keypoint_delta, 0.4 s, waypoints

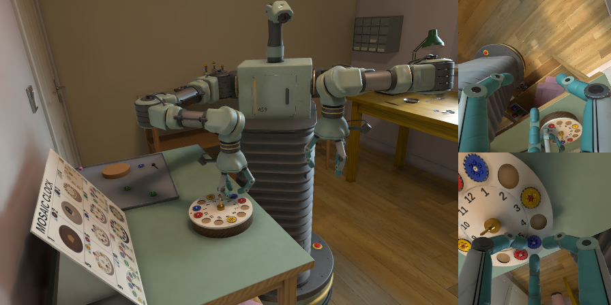R -19 517 892, 0 100 1, 59 -1 81, 27, tips 0 -21 133, 19 11 133, -18 10 133. L 268 421 861, 0 100 0, 24 0 -97, 80, tips 0 48 147, 42 -24 147, -41 -24 146. Base. Camera 1368, -2 39 92, 100 6 0

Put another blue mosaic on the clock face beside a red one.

R487497501502500504497500497t500501500i499500500m500500500 L500500500501500495499501504t500500500i500500500m500501500 B500500500
